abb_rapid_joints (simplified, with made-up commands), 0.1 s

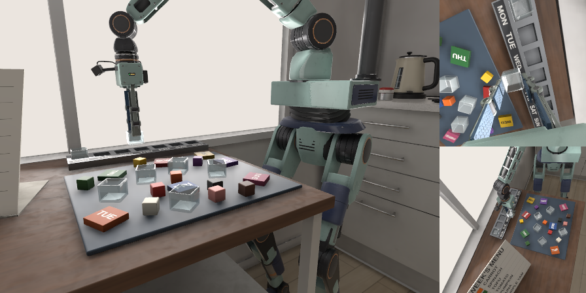R joints 26 49 -5 84 5 49 -19, 522 -282 107, -2 1 -100, -25 -97 0, 43. Torso joints 371. Base. Camera 868 475 235, -66 -72 -23, -74 68 0
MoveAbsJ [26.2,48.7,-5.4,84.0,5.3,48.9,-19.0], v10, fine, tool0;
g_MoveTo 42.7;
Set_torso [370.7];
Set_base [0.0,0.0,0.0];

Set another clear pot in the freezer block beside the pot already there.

MoveAbsJ [29.3,57.2,-4.7,66.7,4.8,56.5,-22.3], v800, fine, tool0;
g_MoveTo 33.0;
Set_base [-0.1,0.0,0.0];
